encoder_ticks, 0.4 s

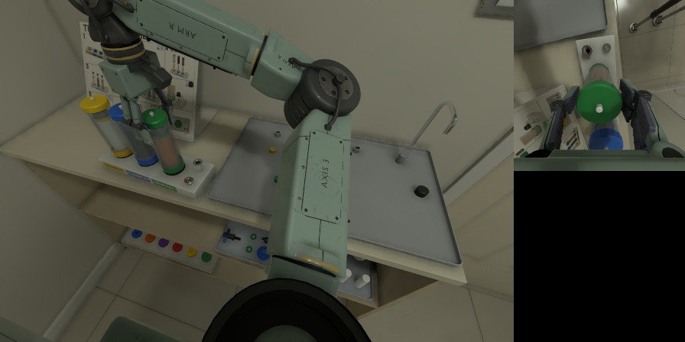R joints 1 106 -67 95 -71 110 -158, 542 361 1023, 0 0 -100, -98 20 0, 65. Torso joints 602. Base. Head 18 49. Camera 230 24 1328, 62 20 -75, 31 -95 0
2060,3254,1283,3126,1241,3302,247,65,602,0,0,2048,2252,2605

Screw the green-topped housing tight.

2060,3254,1283,3125,1241,3302,248,47,602,0,0,2048,2252,2604
